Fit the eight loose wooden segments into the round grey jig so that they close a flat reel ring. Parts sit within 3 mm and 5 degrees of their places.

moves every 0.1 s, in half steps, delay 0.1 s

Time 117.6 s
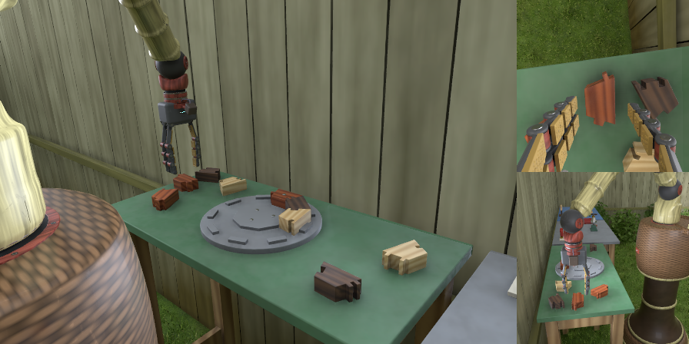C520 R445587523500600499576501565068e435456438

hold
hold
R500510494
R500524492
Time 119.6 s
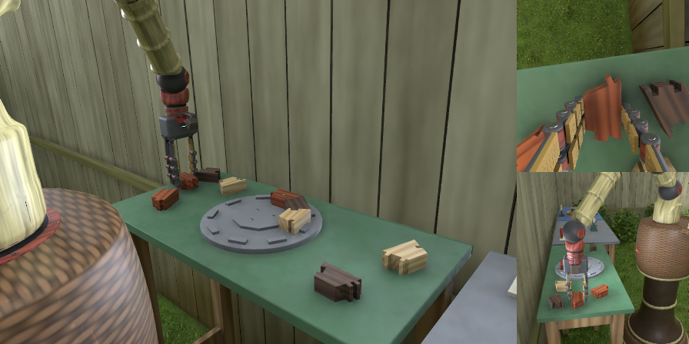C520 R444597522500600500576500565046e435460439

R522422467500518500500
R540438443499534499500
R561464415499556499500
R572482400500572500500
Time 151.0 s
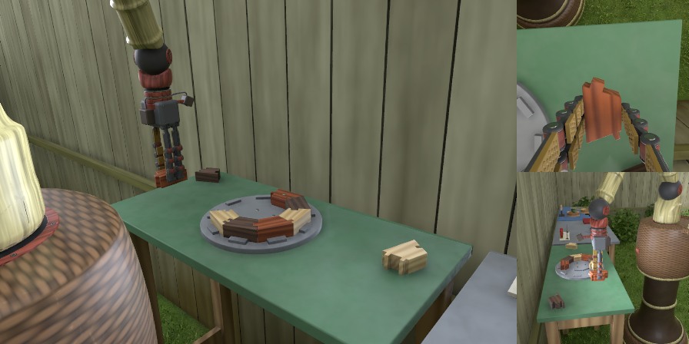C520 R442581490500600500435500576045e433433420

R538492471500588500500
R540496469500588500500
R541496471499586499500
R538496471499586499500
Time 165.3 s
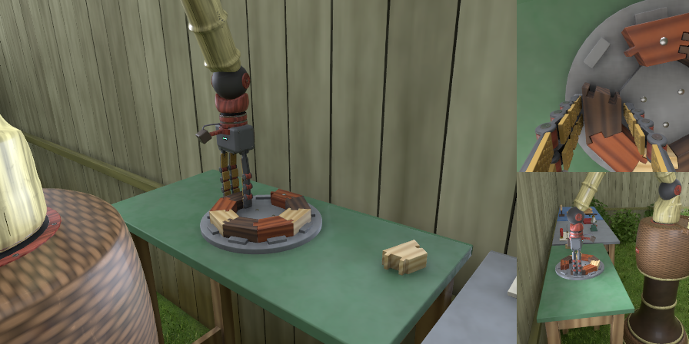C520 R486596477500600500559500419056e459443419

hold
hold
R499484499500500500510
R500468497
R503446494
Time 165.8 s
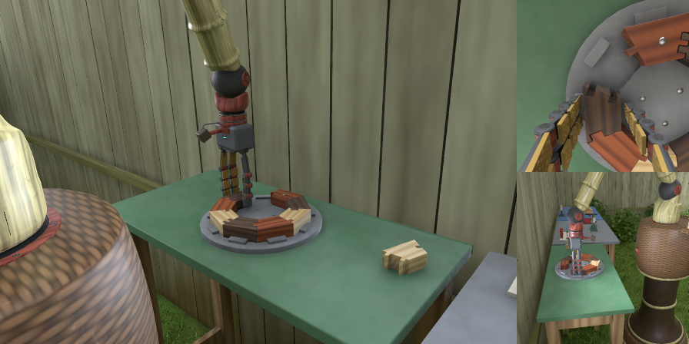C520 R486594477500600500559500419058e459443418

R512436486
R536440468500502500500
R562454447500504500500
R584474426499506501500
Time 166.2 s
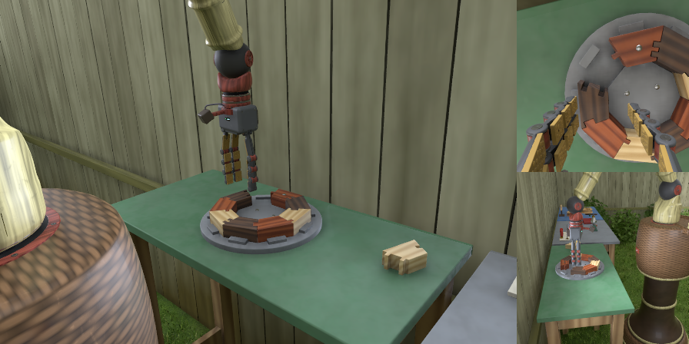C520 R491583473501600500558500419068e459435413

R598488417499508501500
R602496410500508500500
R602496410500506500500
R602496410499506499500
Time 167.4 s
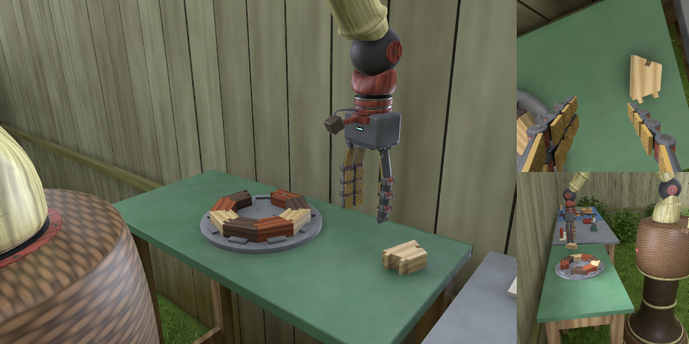C520 R553581420499600501545501411068e491434384

R571522441
R543528464497502497500
R519524483
R502512496
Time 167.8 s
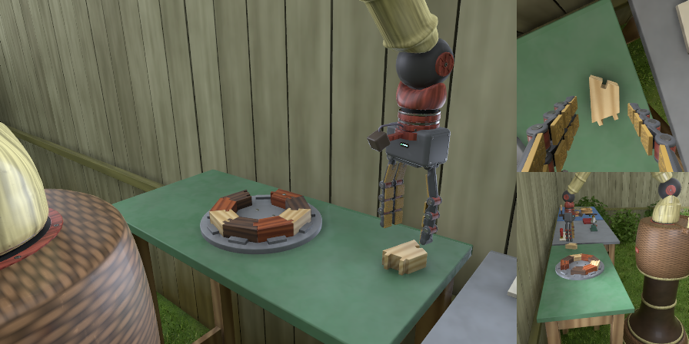C520 R566587409499600500543501410068e501440378

hold
hold
R497498500
hold
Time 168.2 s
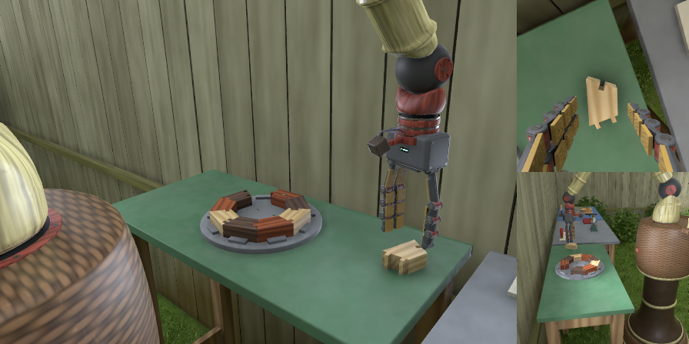C520 R566588409500600500544500410068e501442378

hold
R497496503
R496498504
R496498504
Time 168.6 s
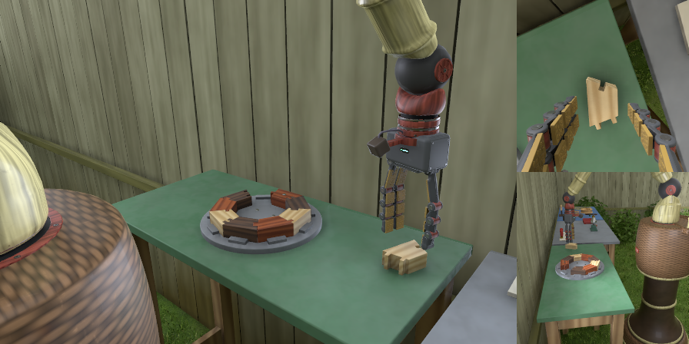C520 R566588409500600500544500410068e502442378

hold
hold
R497508497
R499522496500498500500
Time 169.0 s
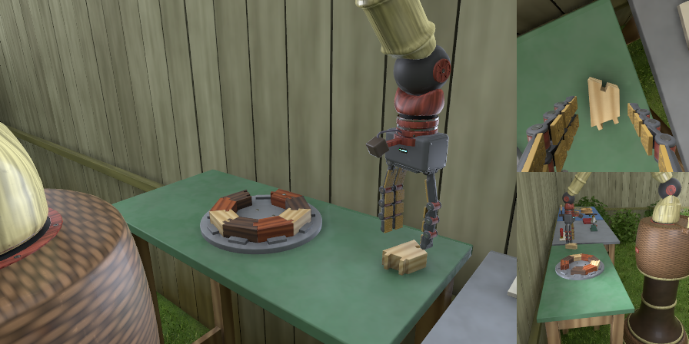C520 R566588410500600500544500410068e501442378

R499538496
R499542499500500500474
R497532500
R497516500
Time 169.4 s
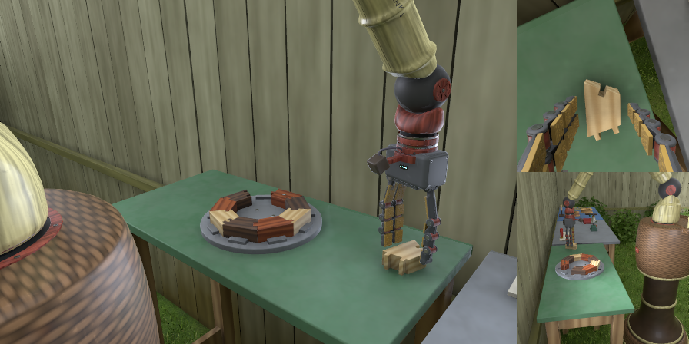C520 R566596409500600500544500410068e504447379

R497502500
R496498498
R497496500500500500483
hold
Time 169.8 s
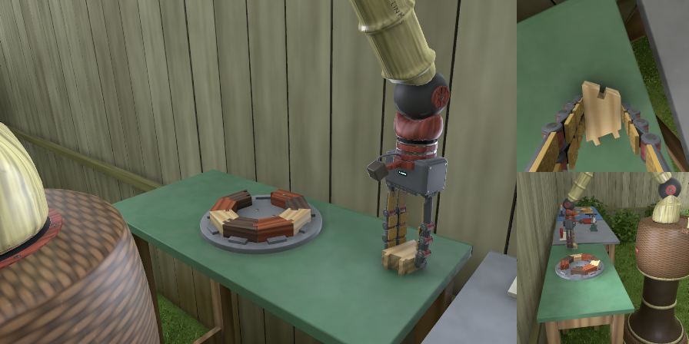C520 R566598409500600500544500410046e505448380

Re512500505
hold
R499498499500500500490
hold
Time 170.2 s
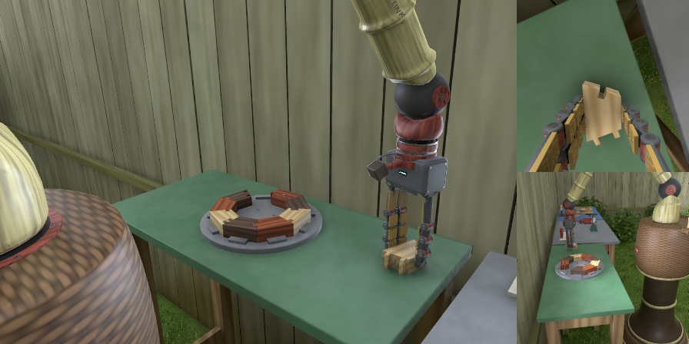C520 R566598409500600500544500410046e506448380

hold
hold
R497486500
R497472500
R497444503
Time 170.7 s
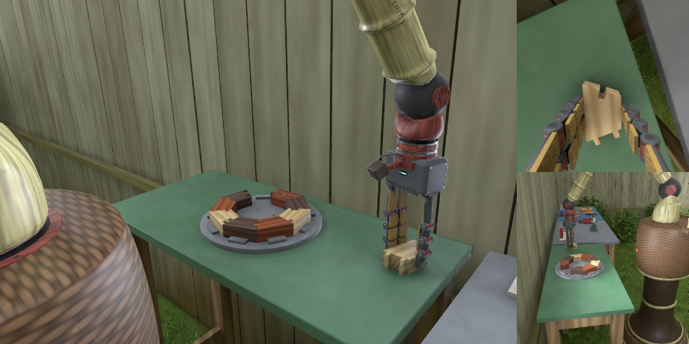C520 R567598409500600500544500410046e505448380

R490428507
R476424524501504499500
R457438542500508500500
R437460568500514500500
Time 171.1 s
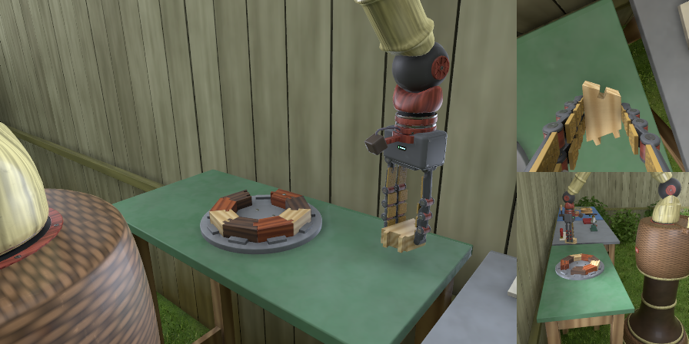C520 R565585411500600500543500410046e500439379

R421480585499518501500
R412492593499520501500
R410494595501520501500
R410496592503522500500
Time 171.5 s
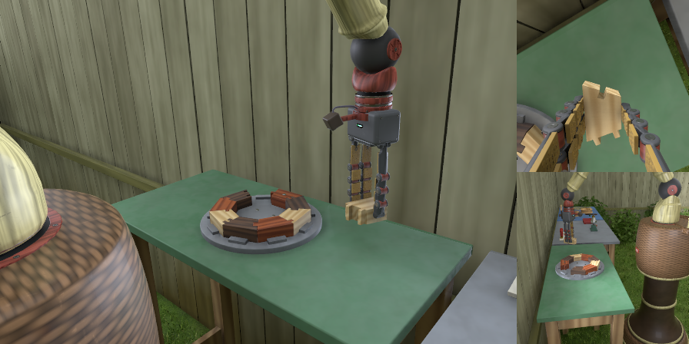C520 R550581427500600499532499405046e491434387

R410496592503522500500
R410496592501522501500
R412496593501520501500
R412498593501520501500
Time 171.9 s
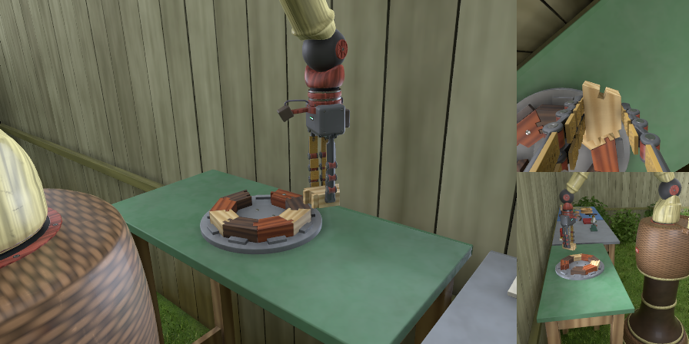C520 R532580447501600499517499401046e481434397

R412498593501522501500
R413498592501522501500
R416500589501520501500
R427506577503514500500
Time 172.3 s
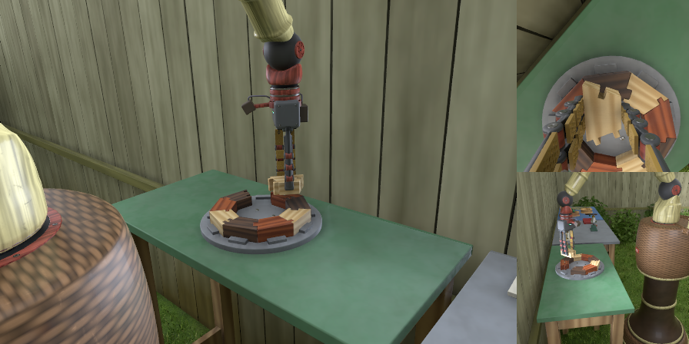C520 R514581467500600499502499400046e471435408

R440514562503508500500
R464518538
R482518519
hold
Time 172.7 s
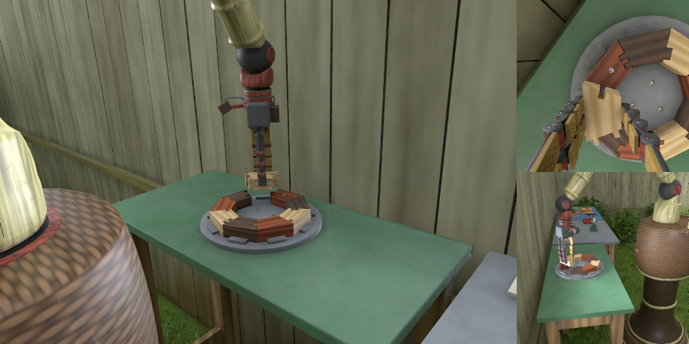C520 R501583480501600499495499400046e465440416

R499500499
hold
hold
R500496497
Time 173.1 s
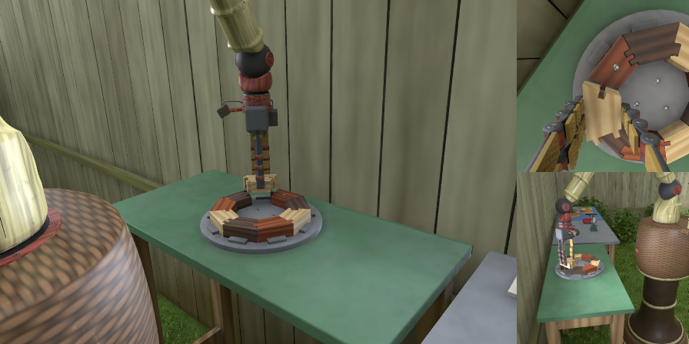C520 R500585481500600500495500400046e465441416

hold
R503496494
R503494494
R503494494
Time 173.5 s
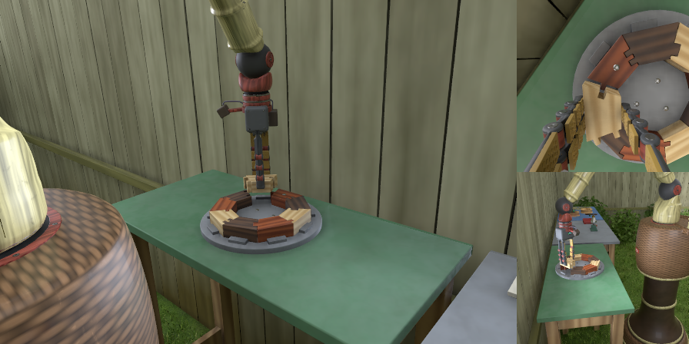C520 R501585481500600500495500400046e465441416

hold
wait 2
R497500497500502500500
R497504497
R499508496
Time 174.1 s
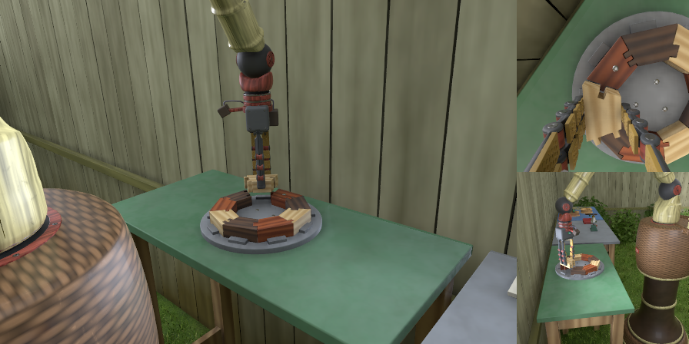C520 R501585481500600500495500400046e465441416

R500506497
R500508497
R500510497
R499514496
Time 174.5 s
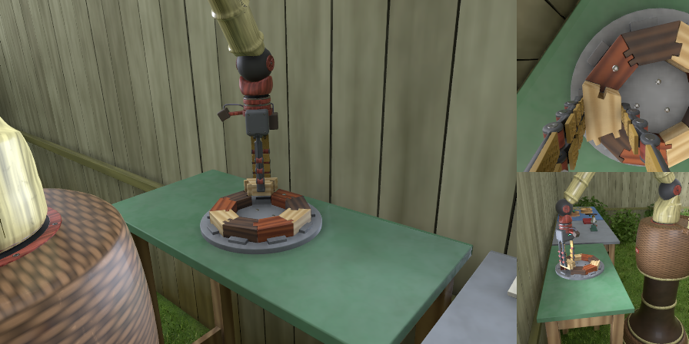C520 R501588481500600500494500400046e465442417

R500518497500502500500
R499518499
R499516499
R500512497
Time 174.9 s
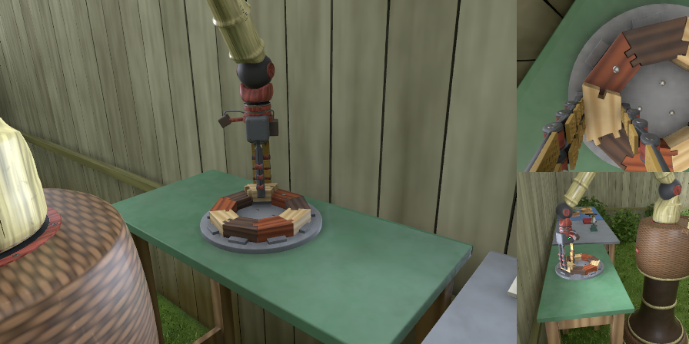C520 R501592481500600499493499400046e466445419

R500508497
R500506497
R500504497
hold
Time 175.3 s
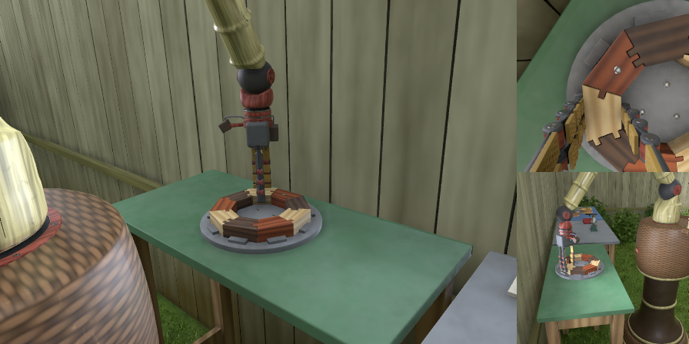C520 R501594481500600499493499400046e467447420

hold
R500500497500500500512
hold
hold
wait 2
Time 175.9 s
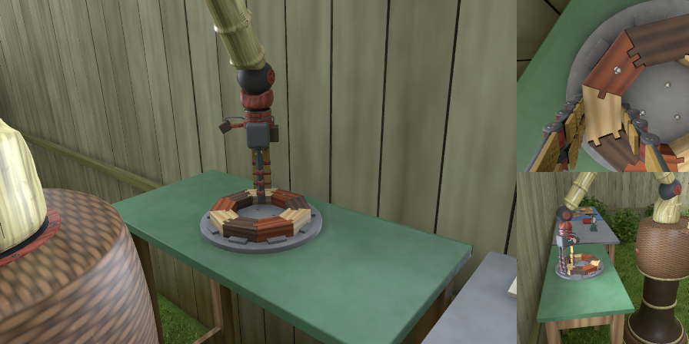C520 R501595481500600500493500400046e467447420

hold
hold
hold
R499490496500500500532
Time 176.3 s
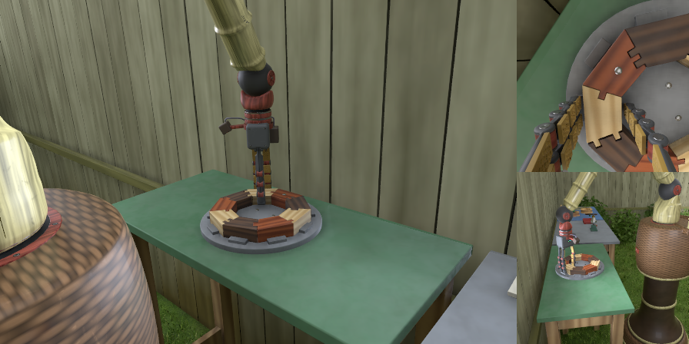C520 R501595481500600500493500400058e467447420

R500478497
R500456497
R502430496
R506406486
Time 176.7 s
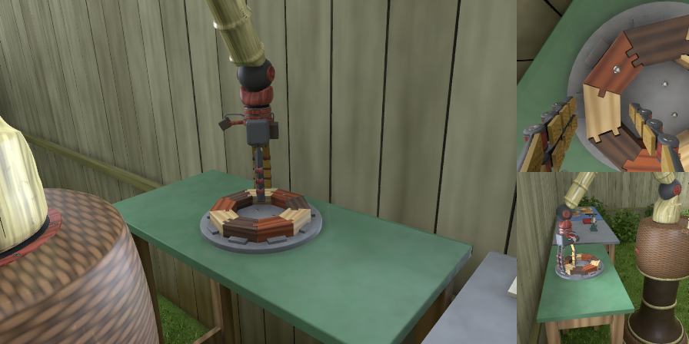C520 R501593481500600500493500400072e466445418

R517392474
R529390458
R541394441
R544406436
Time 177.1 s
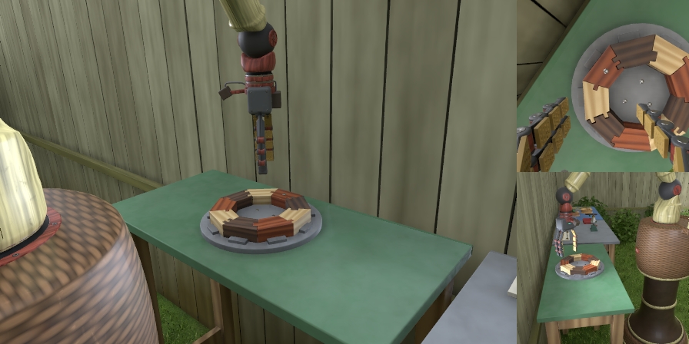C520 R504572476500600500493500400090e464431409

R543420437
R532440449
R522460464
R512476481
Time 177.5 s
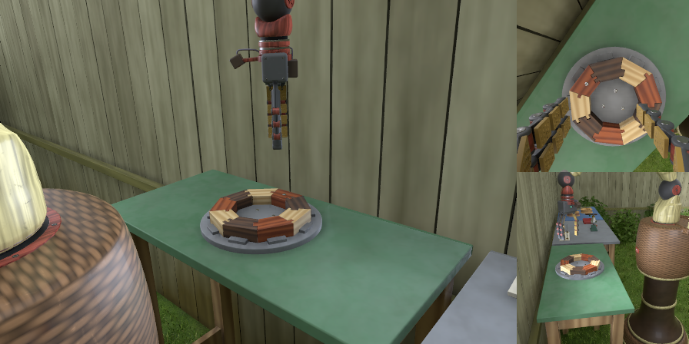C520 R512555464500600501493501400090e464421397

hold
hold
hold
hold
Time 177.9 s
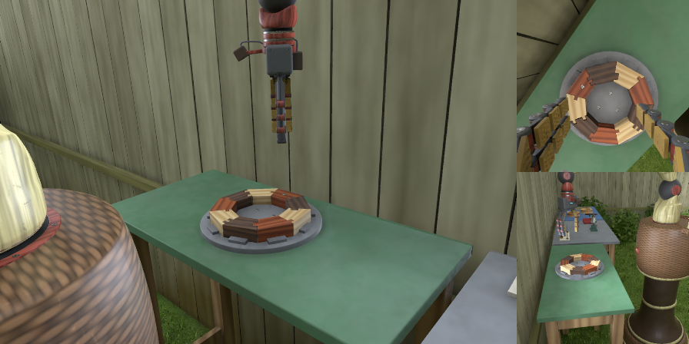C520 R513553463500600500493500400090e464419395

hold
hold
hold
hold
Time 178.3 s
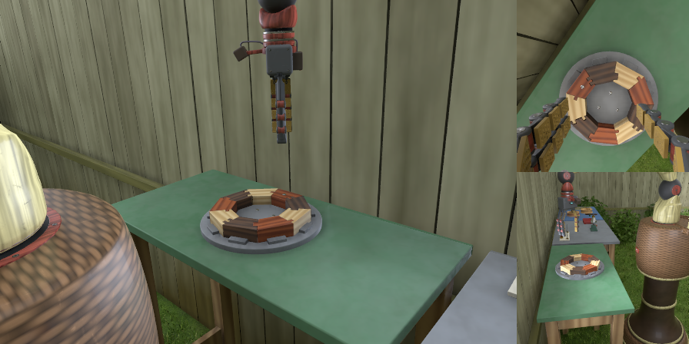C520 R513553462500600500493500400090e464419395

hold
hold
hold
hold
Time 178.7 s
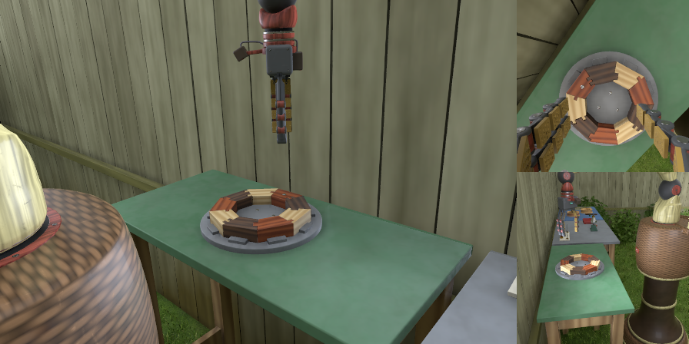C520 R513553462500600499493499400090e464419395

done
